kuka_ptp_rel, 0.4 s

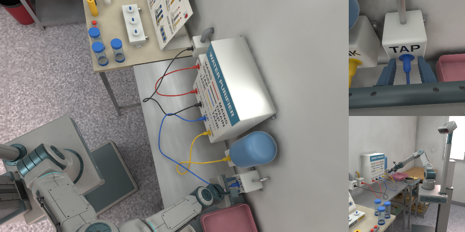R joints 76 54 48 97 28 -7 108, 626 -428 171, 78 -23 -58, -29 -96 -1, 40. Torso joints 536. Base. Camera 336 -258 1033, 26 23 -94, 84 -53 10

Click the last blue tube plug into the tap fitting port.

PTP_REL {A1 5.88, A2 -7.44, A3 3.24, A4 6.58, A5 1.63, A6 1.95, A7 0.99}
